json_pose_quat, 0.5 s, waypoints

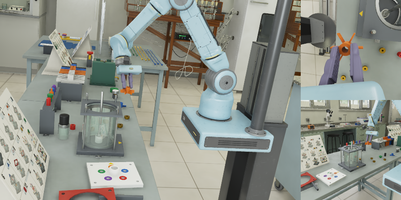R 483 4 1017, -13 48 -87, 97 26 0, 19. Base. Camera 664 1474 1421, -19 -94 -29, -98 16 12
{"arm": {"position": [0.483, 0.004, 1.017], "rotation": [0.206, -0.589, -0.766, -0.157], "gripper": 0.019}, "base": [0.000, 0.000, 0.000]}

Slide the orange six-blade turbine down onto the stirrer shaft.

{"arm": {"position": [0.591, 0.058, 1.060], "rotation": [0.157, -0.775, -0.576, -0.209], "gripper": 0.010}}
